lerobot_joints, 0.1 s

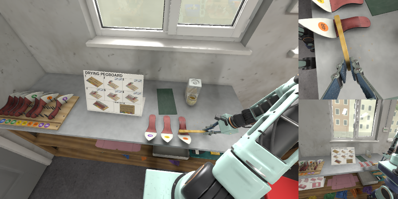R joints 47 49 5 113 35 33 10, 394 -185 39, 14 39 -91, 98 5 18, 13. Torso joints 408. Base. Head 6 49. Camera -2 143 762, 66 7 -75, 10 -99 0
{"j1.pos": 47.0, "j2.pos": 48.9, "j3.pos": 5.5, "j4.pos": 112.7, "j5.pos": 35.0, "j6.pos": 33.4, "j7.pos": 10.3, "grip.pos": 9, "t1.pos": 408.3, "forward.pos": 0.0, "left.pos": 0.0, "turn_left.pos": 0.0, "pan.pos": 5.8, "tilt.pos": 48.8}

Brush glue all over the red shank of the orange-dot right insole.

{"j1.pos": 47.6, "j2.pos": 49.6, "j3.pos": 4.2, "j4.pos": 110.1, "j5.pos": 33.8, "j6.pos": 35.3, "j7.pos": 10.2, "grip.pos": 7, "t1.pos": 408.3, "forward.pos": 0.0, "left.pos": 0.1, "turn_left.pos": 0.0, "pan.pos": 5.6, "tilt.pos": 48.7}
